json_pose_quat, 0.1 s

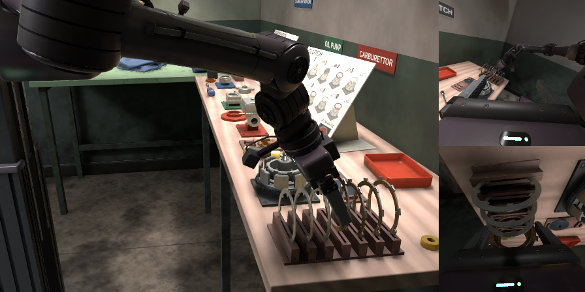R 553 -328 49, 46 0 -89, 1 100 0, 99. L 345 85 271, 27 -96 -7, -93 -28 25, 110. Base. Camera 284 -906 388, 12 93 -36, 99 -13 -1
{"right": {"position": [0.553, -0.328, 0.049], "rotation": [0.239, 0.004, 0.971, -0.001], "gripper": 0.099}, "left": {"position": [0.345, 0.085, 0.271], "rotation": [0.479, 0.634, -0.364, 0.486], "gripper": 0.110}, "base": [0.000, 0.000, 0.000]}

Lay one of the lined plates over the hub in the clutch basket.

{"right": {"position": [0.554, -0.327, 0.082], "rotation": [0.242, -0.010, 0.970, -0.003], "gripper": 0.090}, "left": {"position": [0.344, 0.085, 0.271], "rotation": [0.480, 0.634, -0.364, 0.486]}}
